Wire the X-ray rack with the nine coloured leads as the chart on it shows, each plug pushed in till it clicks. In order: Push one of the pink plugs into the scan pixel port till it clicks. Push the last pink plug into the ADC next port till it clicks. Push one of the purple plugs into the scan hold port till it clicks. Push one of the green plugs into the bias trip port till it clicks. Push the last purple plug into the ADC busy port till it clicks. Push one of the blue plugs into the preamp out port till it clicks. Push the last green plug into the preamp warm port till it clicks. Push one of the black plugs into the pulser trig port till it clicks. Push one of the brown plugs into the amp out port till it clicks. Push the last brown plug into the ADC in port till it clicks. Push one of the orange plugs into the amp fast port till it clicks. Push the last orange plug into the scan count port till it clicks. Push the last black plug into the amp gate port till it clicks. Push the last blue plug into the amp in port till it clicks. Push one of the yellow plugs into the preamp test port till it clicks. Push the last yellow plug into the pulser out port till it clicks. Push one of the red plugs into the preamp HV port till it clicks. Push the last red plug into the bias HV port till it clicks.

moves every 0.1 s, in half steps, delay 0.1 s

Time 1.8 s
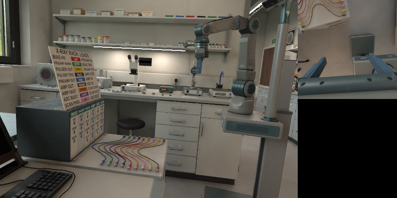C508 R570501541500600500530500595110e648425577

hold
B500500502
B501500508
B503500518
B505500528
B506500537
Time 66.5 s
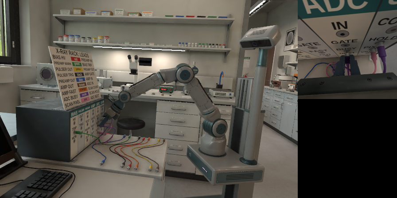C508 R433586546441580508514500599012e548501533

R473500506
R474500505
hold
R482500505502502506500
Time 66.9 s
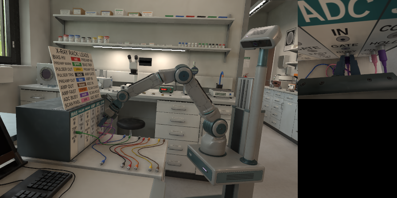C508 R432586546441581508513500599012e546503533

R482500505
hold
hold
R491500504
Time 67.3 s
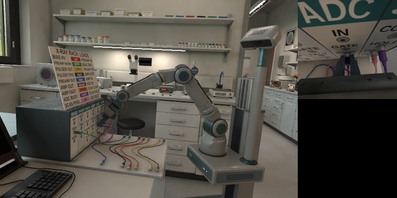C508 R432586546441581508514500599012e546503533

R497500502501500504511
R498500501501500504500
hold
R498500501
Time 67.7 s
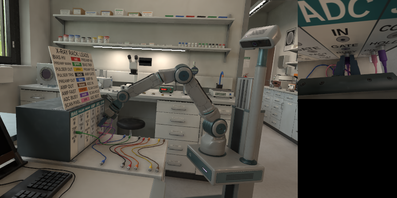C508 R432586546440580508514500599016e547502533

hold
hold
R503496498
R519482497501502497500
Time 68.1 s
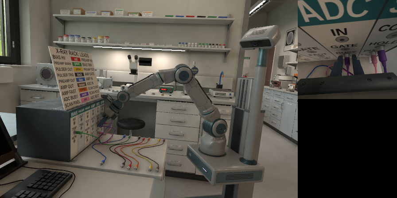C508 R432586546440579509514500599023e547502533

R537464495499508496500
R547452498501528497500
R547452503499552498500
R546456508500564500500
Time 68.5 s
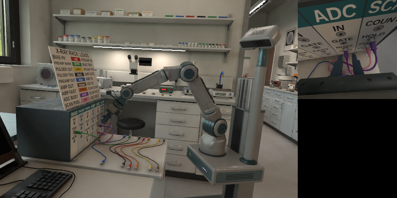C508 R441577545445580522537500593023e555499525

R545462518501568502500
R549484528503568501500
R553510530503568501500
R554530532503568501500
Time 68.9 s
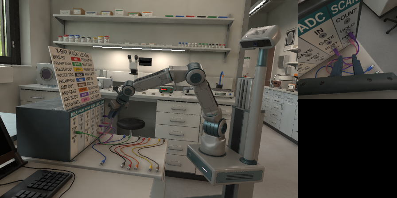C508 R450574550457580542570500571023e559503509

R551538531503568501500
R547542529503568501500
R546544530504568499500
R542548528504568499500e456572457
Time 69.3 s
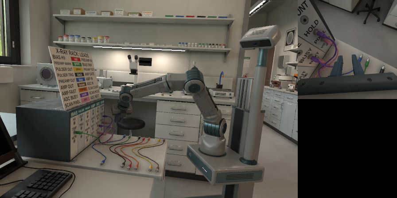C508 R460582555480579559595500531023e554513498

R538552525503566501500e450572471
R533558521502560499500
R526562519502552499500
R515560512502532499500
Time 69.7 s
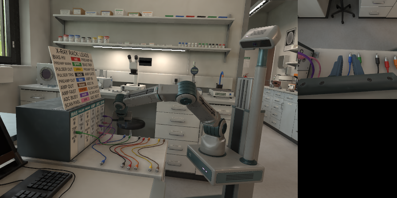C508 R467593560507577563599500490023e544527494

R507554507500512500500
R502530503
R499512503
hold
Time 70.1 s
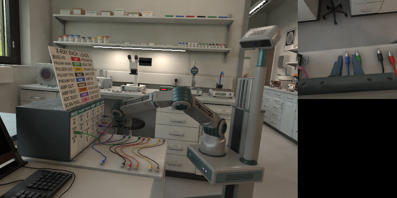C508 R467600561510577563599500485023e541531493

R500500500
hold
R501504502498500501500
R501514504496500501500
R502522506496500501500
R500524507
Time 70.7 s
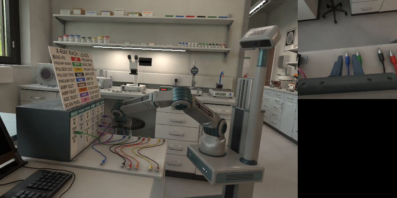C508 R468602562510579561599500484023e541531494

R499520503
R500512500
R500506500500500500477
hold
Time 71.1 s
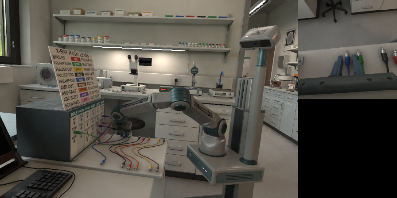C508 R468605562509579561599500485012e540532494

R500500500
hold
R499488498
R499466496
R497440492500496500500
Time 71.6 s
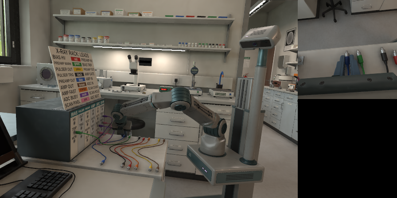C508 R467603562509579561599500485012e541531494

R498420489500488500500
R494410483500472500500
R487410473500454500500
R475422454500440500500
